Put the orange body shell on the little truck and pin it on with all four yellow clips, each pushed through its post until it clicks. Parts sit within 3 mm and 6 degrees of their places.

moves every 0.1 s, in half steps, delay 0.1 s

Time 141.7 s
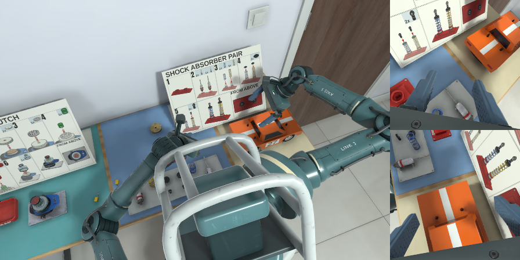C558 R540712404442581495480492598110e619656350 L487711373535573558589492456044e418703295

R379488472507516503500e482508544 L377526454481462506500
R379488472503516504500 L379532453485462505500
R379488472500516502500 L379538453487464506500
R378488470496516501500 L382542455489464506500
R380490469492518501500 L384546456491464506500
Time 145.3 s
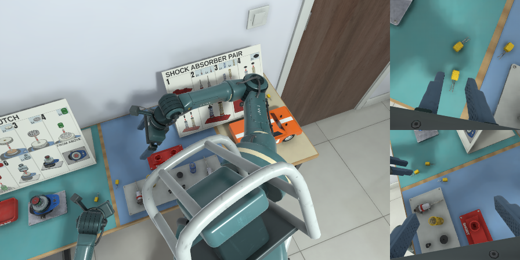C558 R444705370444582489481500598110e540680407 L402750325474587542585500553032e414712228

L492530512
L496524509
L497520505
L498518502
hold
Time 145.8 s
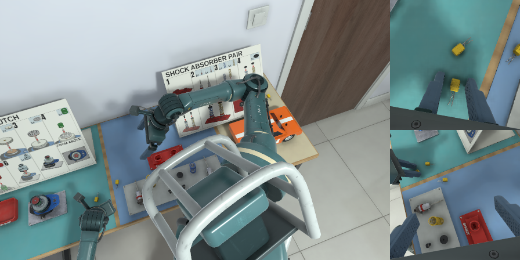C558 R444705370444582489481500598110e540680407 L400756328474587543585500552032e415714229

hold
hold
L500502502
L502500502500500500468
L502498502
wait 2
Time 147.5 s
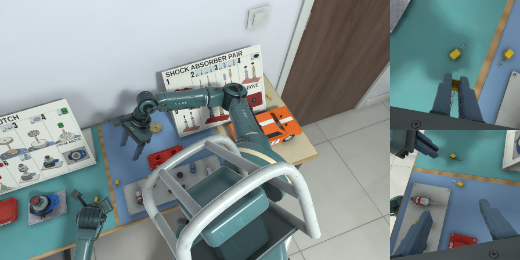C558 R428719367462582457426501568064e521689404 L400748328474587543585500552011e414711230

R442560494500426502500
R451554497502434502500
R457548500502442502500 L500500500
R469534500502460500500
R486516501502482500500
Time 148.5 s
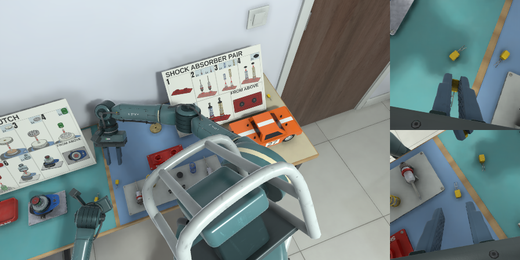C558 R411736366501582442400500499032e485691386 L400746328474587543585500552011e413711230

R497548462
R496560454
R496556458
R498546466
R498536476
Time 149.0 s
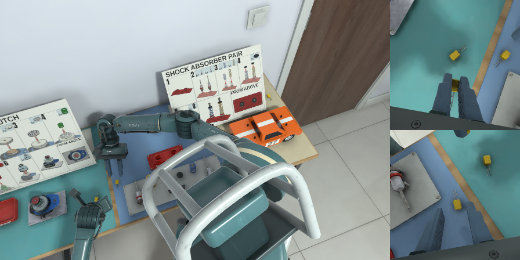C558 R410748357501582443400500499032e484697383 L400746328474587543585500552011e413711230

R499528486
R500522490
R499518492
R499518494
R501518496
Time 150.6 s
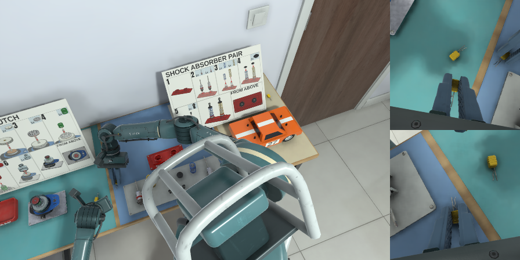C558 R409754353501582443400500499011e483700380 L400746328474587543585500552011e413711230

R500484500 L498486500500474500500
R500470502 L496474501500450500500
R503458508500504500500 L496466501498434500500
R509450515500508500500 L498462500498428502500e494476564
R515444526500512500500 L498460500498426502500e479446565
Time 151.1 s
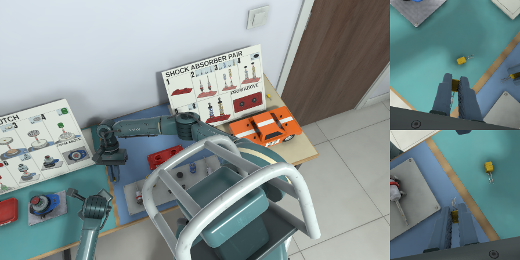C558 R410745355499582443400500502011e486697384 L400739328458587526553500585011e413709241

R518442533500514500500 L498460498500426500500e478430565
R521446537500516500500 L502460498500426500500e482422566
R523448536498518500500 L504460497500424500500e490422565
R523448538498520500500 L504460497500424500500e498422564
R524450542500520500500 L504460497500426500500e503420558
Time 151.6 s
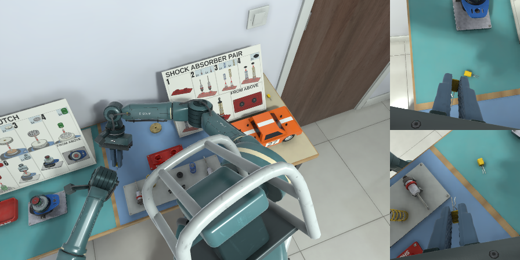C558 R416730364489582444402500519011e497692395 L399729327451587492485500599011e409689259

R524450542500520500500 L506460499500426500500e511424557
R524452540500520498500 L508460499500424500500e516426552
R521456539500518498500 L510462500500426500500e521434547
R521458537500516500500 L510462500500428500500e522442543
R518464529500514500500e519494513 L511464502500432502500e523446536
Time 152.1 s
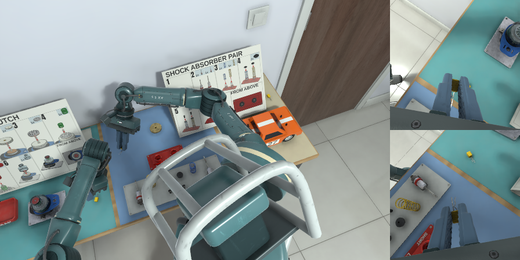C558 R423717375479582447407500536011e508687401 L401718327468586461424501565011e414669273

R514474522500512500500e522494510 L509468502502442502500e524454530
R506484513 L505480503502466500500e513472518
Le505488505
L500502500500498500500
hold
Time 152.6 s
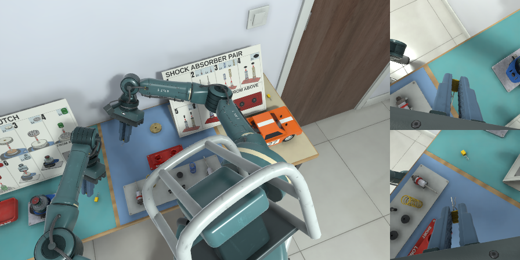C558 R424714378476582448409500541011e511686403 L402714327479587454409500541011e417663277

hold
B500500499
B499497494
B496493485
B492488474
B489483463
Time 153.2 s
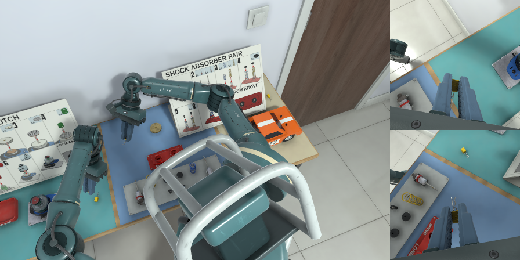C558 R429714382475582449410500544011e519686404 L405714332478587455410500544011e420663283

B487478454
B485474446
B482472439
B480469432
B479467428
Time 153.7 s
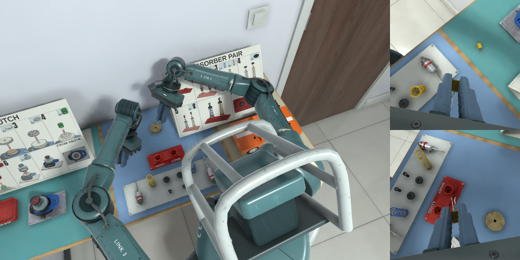C558 R467714404465582455421500561011e562686408 L433714360469587460421500561011e439663311

B478466425
B477466424
B477466424
B478466425
B479468429
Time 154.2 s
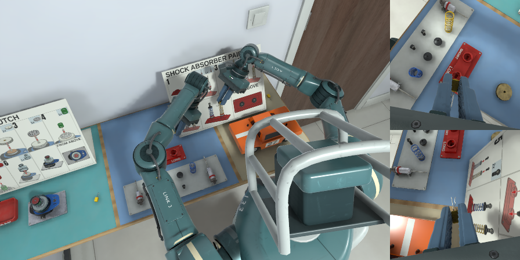C558 R527714422453582467442500581011e619686399 L482714389459586471441500581011e474663341

B481470434
B483473440
B485476448
B488480456
B491484466
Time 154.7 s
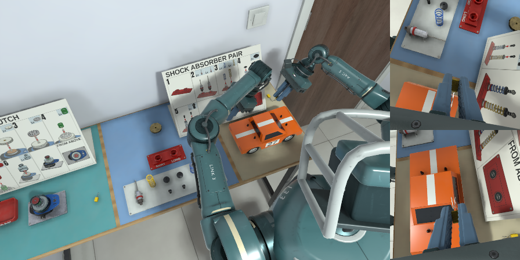C558 R577714424447582478462500592011e659686381 L526714402453586481462500592011e505663356

B494489476
B496494487
hold
hold
hold
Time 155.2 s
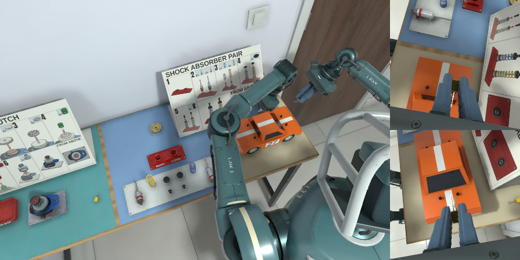C558 R591714422446582482468500595011e667686376 L538714404452586484467500595011e512663359

hold
hold
hold
hold
R511518506 L494518499502498500500e492502499
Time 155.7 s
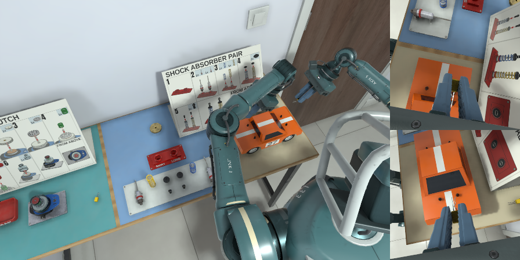C558 R590714422446582482468500595011e667686376 L538714404453587484467500595011e512663359

R519538513500498500500 L488538500504498499500e486502499
R506558509 L490556500e494502501
R486566501500498500500 L494564499498498500500e506506501
R479562494 L498560498e515508503
R476546492 L500546500498500498500e511510502
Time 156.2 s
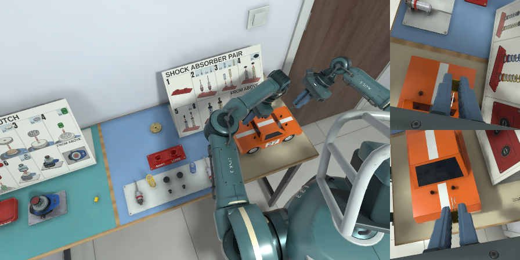C558 R590728423446582480466500594011e666691375 L536728403453586483466499594011e512664359

R484524493 L500524500
L500508500500500500500
R500500500
L500500500
hold
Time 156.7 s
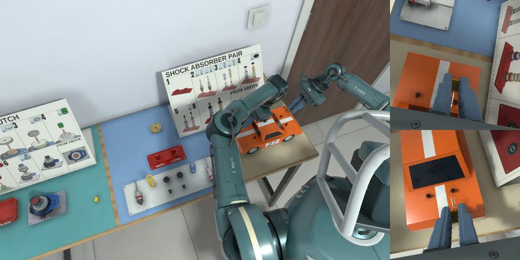C558 R588732423446582481466500594011e665693375 L536731403453587483466500594011e512665359

hold
R498506500 L490508502
R496512501 L480518504
R494516499 L482524503
R494514499500498500500 L489524504
R494514499 L497524505
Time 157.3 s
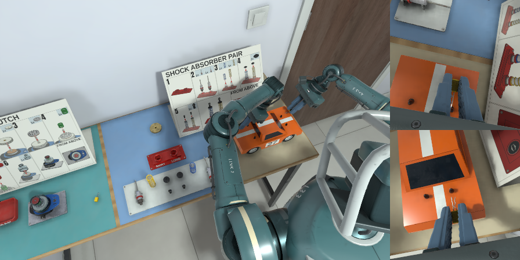C558 R587734423446582480466500594011e664694375 L533735404453587483466500594011e511668359

R494514501 L501522504
R494510499 L505514503
R493504497 L507506503
R491502496 L509502502
R489500496 L511500504
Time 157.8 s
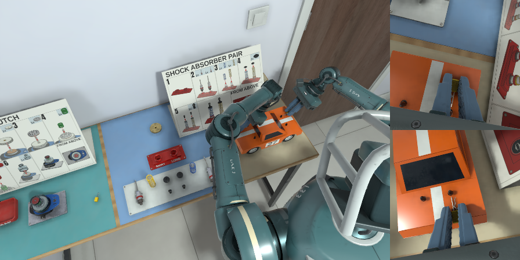C558 R585736422446582480465500594011e663695375 L533739405453587483466500594011e513670359

R489500496 L513500504
R489500496 L511500502
L506500501
hold
hold
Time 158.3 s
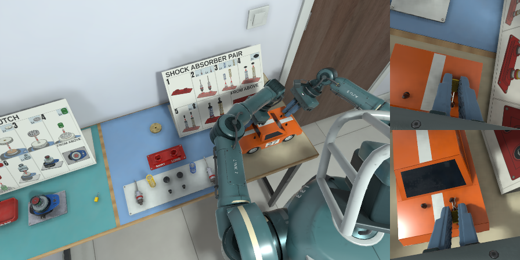C558 R583737421446582480465500594011e662695376 L536739405453587483466500594011e515671359

R496500499 L505500503
R494500499 L509500504
R493500497 L509500502
R493500497 L507500503
R491500496 L511500502
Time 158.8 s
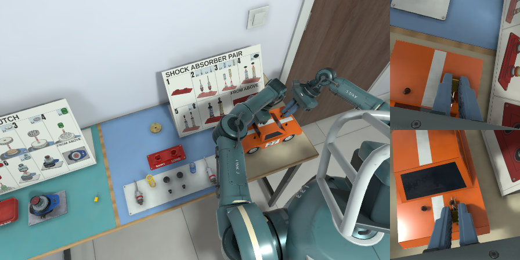C558 R582737421447582481465500594011e661695376 L537739406452586483466500594011e518671359

R487500496 L513500504
hold
R491500496 L511500504501502496500
R496500499 L504500501
R502500500 L498500498
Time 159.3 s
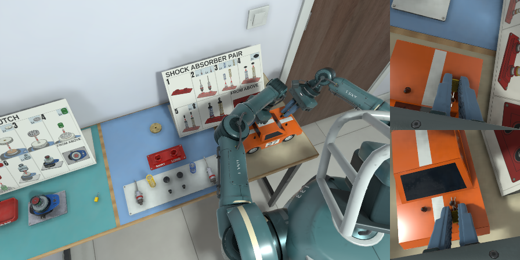C558 R581736421447583481466500594011e661695376 L537739406452586482466500594011e519671359

R504500501 L498500498
hold
hold
R500500500500500500500
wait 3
R500500500500500500515 L498500498500500500515
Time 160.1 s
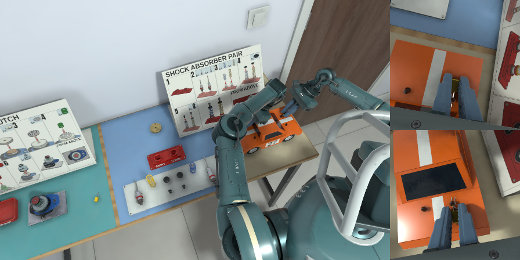C558 R581736421446582480465500594011e661695376 L537739406453587483466500594011e517671359

hold
hold
hold
R502494500 L496488499
R509482502 L485458497504500501500
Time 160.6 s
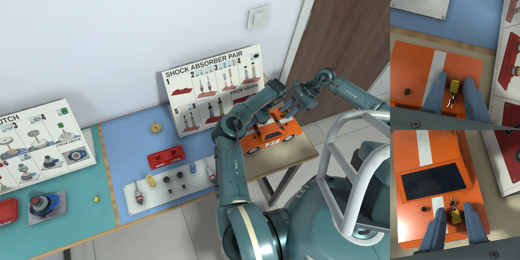C558 R582736421446582480465500594026e661695376 L536738406453587483466500594026e516670359

R514470508500504498500 L479436498516500499506
R513464516500514498500 L482432503540502495500
R508466523500522500500 L485438507556506494500
R502478524500526498500 L476452500552514494500e395502471
R498492525500530498500 L462464491544522496500e384562465
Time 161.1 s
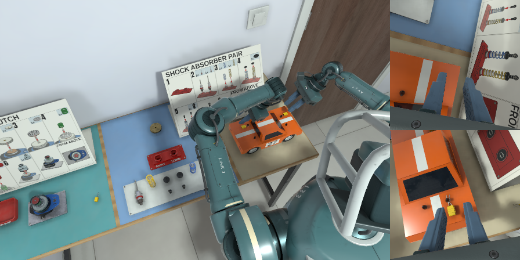C558 R584729425445582486476500597026e663692376 L532723406456589513470471591026e500657356

R495498527502534498506 L442472482536528495500e383552451
R495500529502538498500 L420478464518538501500e384518432
R496502533500542498500 L402488445499544506500e382496412
R494506534500544498500 L393496438488544510500
R492506532500544498500 L393500437483544515500
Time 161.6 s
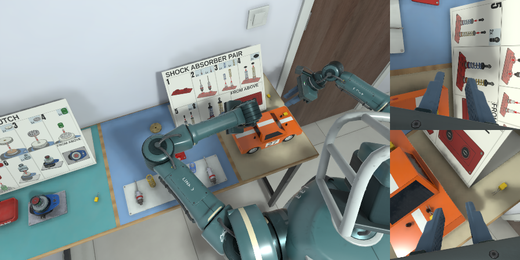C558 R583729434446584509516500599032e665692376 L509716395468585542504456590032e462664333

R494508532500544498500 L393502437481544520500
R494510532500544498500 L391502437482542522500e429494383
R494510532499544496500 L391500437484542521500e442496376
R493510530497544496500 L391502437486544523500e453504366
R493510530498544498500 L389504437488544525500
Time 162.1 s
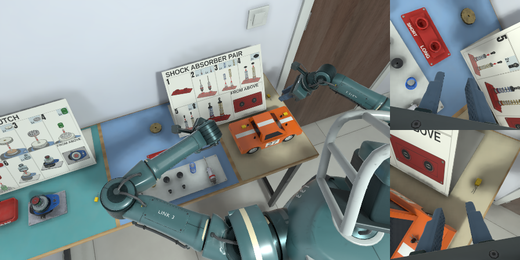C558 R581731442455585527551500586032e662691377 L483716379469585542544473586032e447663307

R493510530498544498500 L391506439492544522500
R495510529498544498500 L391510439493542520500
R495510529500542498500 L393512438495542517500
R497510527500540498500 L393516438497540515500
R496508523498538498500 L395520438498538513500e537526379
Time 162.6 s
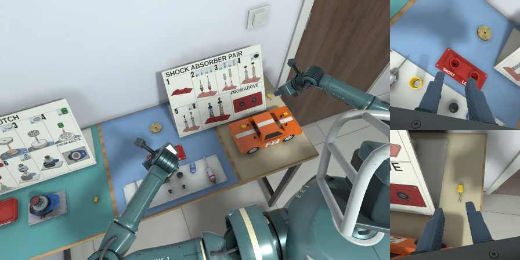C558 R579734451472586543583500555032e653691380 L451719360473582551580490559032e445670260

R497508519498532498500 L397522440498538511500e537522402
R499506514498522500500 L400524441499536508500
R499502508500510500500 L399528439499534506500
L399530439499534504500
L401530439497534505500e508510488
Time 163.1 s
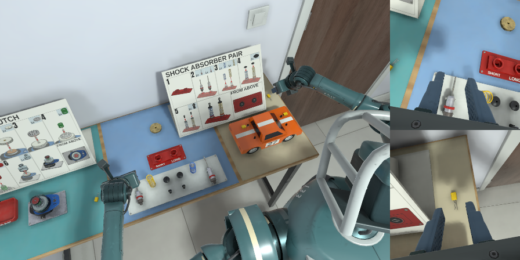C558 R579735454480587546592500540032e648691382 L422726343486581557595496530032e454673241

L404530441497534505500e502518500
L404530443499534504500e493518516
L406530444501532504500
L418526450501528504500
L438518463499522504500
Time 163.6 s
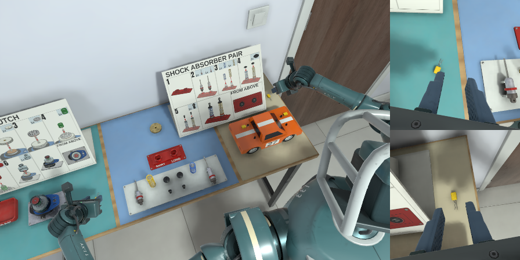C558 R579735454480587546592500540032e648691382 L399734329499581558600499504032e453676244

L468508482
hold
hold
R492526512500502500500 L499528518500502500500
R484554523500504500500 L499554539
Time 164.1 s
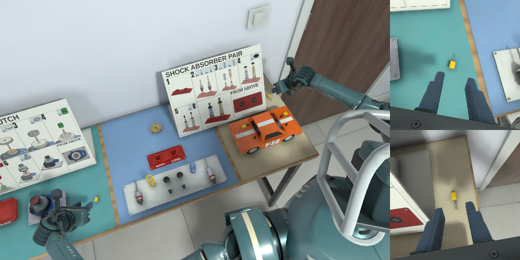C558 R579735454480586546592500540032e648691382 L393736325502582558600500497032e450676249

R481566528 L497562547500504500500
R485562527500502500500 L496558543
R488550521500502500500 L496548533500502502500
R490538514 L498538525
R494528509 L499528516e494496536
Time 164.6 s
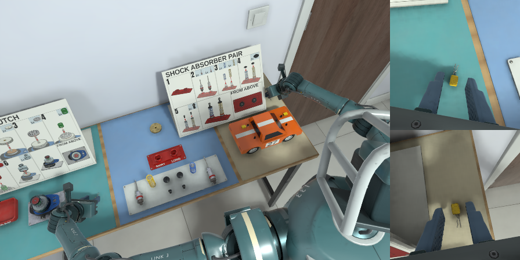C558 R574751461481587546593500538032e637696382 L392752336504582557600500493032e444672264

R497522507 L500524510e497504525
R498518502 L501522508e498504521
R498516502e497504496 L501518506e499506516
Re490502500 L501510504
R498516502
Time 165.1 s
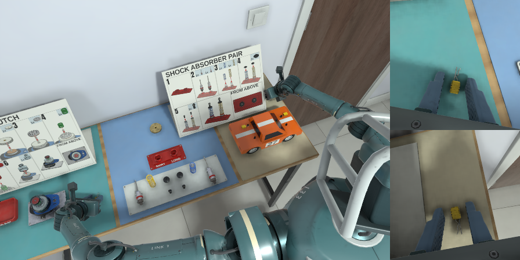C558 R574754463481586547593500537032e633698381 L392757338504582557600500494032e443672272

hold
hold
R497508505 L502502502
R495500507498500500468 L504500499500502500468
hold
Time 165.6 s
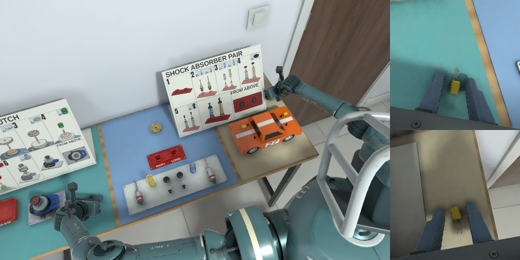C558 R574754463481587546593500538032e633698382 L392757338504582557600500493031e443672271

hold
hold
hold
hold
R500496502 L502494502
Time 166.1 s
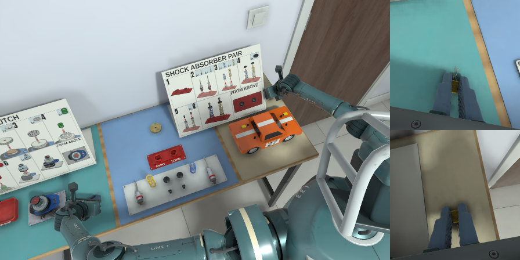C558 R573754463481587546593501538011e632698382 L393757338504582557600500493011e443672271

R500480502 L509468502498502500500
R502462498500504500500 L519438503499504504500
R504446489500510502500 L543420510500512512500
R507436482498518502500 L563414521500522520500e519500427
R509432474497526505500 L578418528499528527500e518488444
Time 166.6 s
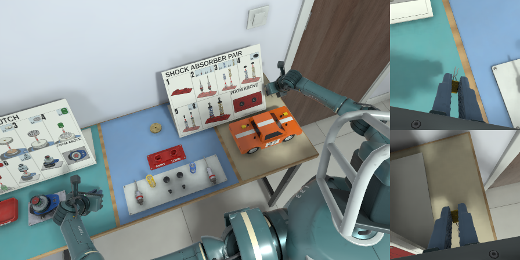C558 R574743461484587547595501530011e636694383 L402740341502582557598509484011e447673255

R512432465497532505500 L590426534501530526500e516492456
R513430461497536505500 L599436541504528522500e513500469
R513430459497538507500 L607450541505528515500e509500480
R514434457497540507500 L616462544504528509500e501496496
R516436454497544507500 L618472545503526506500e496496509
